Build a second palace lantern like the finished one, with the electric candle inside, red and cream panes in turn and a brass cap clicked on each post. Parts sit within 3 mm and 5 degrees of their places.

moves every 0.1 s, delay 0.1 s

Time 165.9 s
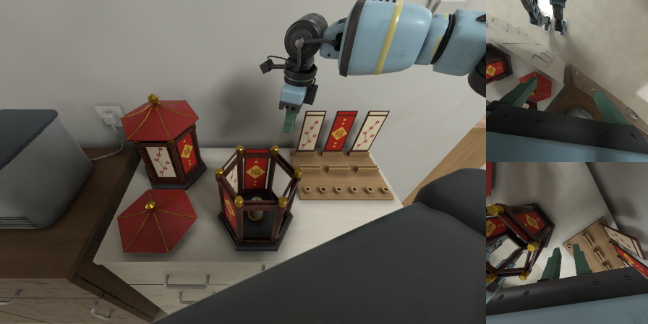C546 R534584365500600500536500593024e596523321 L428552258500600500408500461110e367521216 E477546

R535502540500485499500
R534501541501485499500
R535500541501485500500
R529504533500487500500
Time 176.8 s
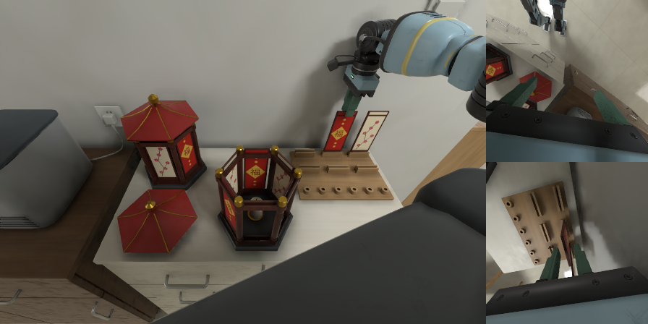C546 R583593395500600499499501600027e601532321 L428552258500600500408500461110e367521216 E477546

hold
R500500500500500500473
hold
hold
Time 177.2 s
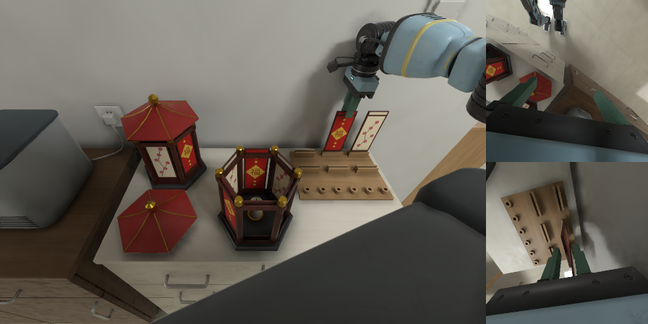C546 R584594395500600499499501600017e601533321 L428552258500600500408500461110e368521216 E477546

hold
hold
hold
R499498501
R499488501
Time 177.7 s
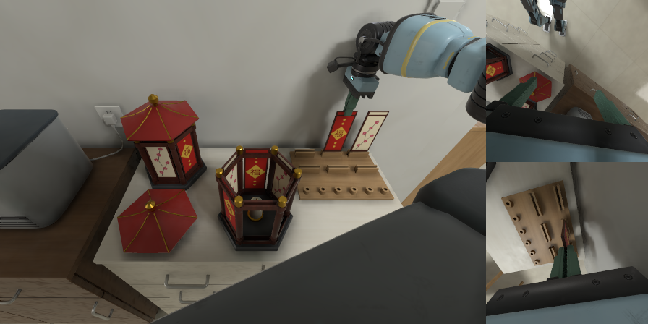C546 R583594395500600499499501600004e601533321 L428552258500600500408500461110e367521216 E477546

R500477500501499500500
R499468497501497500500
R498463493501494500500
R495458486500491500500e509480489
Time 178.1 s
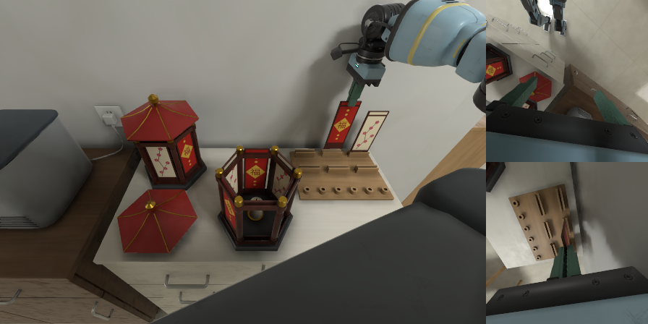C546 R583582394500600499495501600004e602529320 L428552258500600500408500461110e367521216 E477546

R492454480500490500500
R487454476499489500500
R483458473499488500500
R480461471499488500500
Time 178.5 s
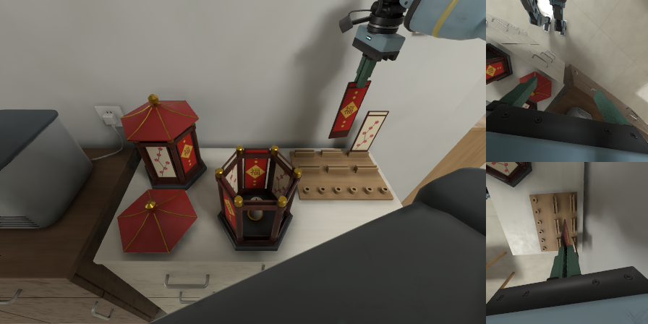C546 R578563385500600500479501598004e606521315 L428552258500600500408500461110e367521216 E477546

R477464469499489500500
R474467468500489500500
R473469467500489500500
R472471465499490500500e501486493
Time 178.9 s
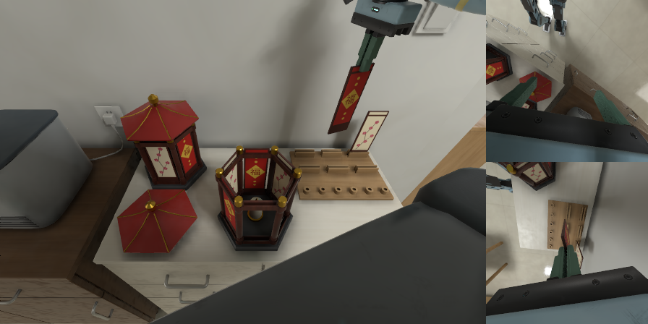C546 R569547371501600500463500593004e610516311 L428552258500600500408500461110e367521216 E477546

R471472465499489501500e498485495
R470474464499489501500e497488495
R470476463499489500500e495488497
R469478463500489500500e493485497
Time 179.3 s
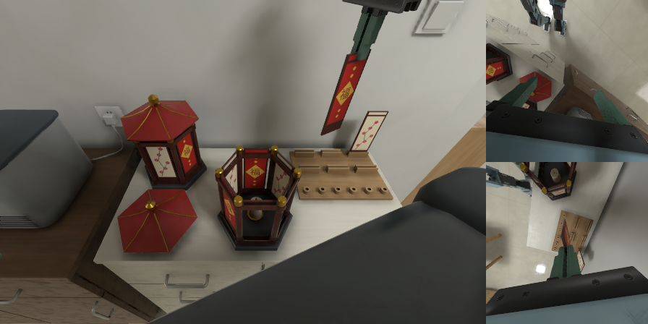C546 R556536356501600500448501585004e609511309 L428552259500600500408500461110e367521216 E477546

R468480462500489500500
R468482460499488500500
R468487460499488500500
R467491460500488501500
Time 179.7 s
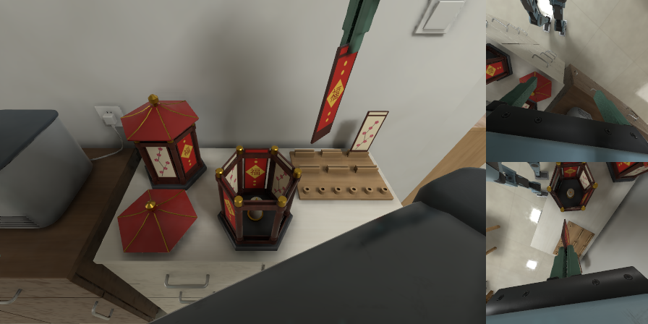C546 R543527338502600500434501575004e606504308 L428552258500600500408500461110e367521216 E477546

R467496460499487501500e487486499
R471512465499486500500
R477529471499485500500
R487538483499487501500
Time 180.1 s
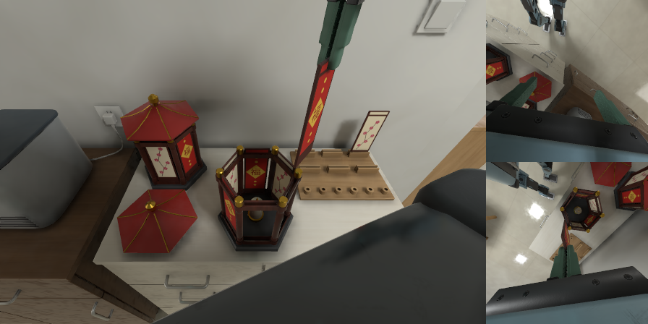C546 R530529322502600500420501560004e601499307 L428552258500600500408500461110e368521216 E477546

R495540494499490501500e506514506
R499530500500494501500
R500518501
R499510500
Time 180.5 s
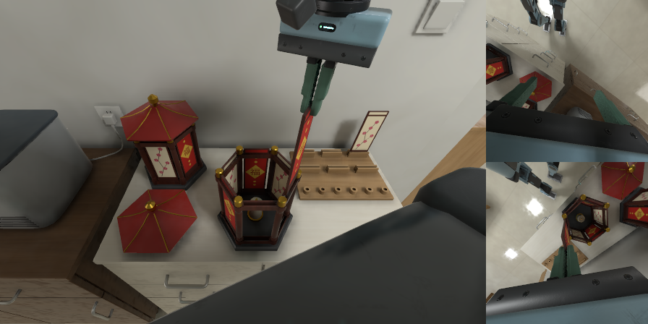C546 R527544319500600500413500549004e602504310 L428552258500600500408500461110e367521216 E477546

R500504500
hold
hold
hold
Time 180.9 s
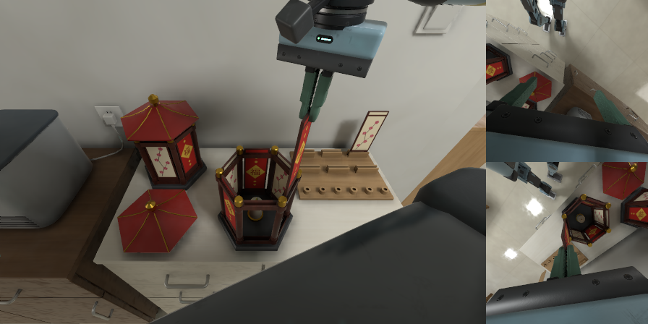C546 R527545319500600500413500549004e602506311 L428552258500600500408500461110e367521216 E477546

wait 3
R500502501
R500504501
R500505500
R500505500
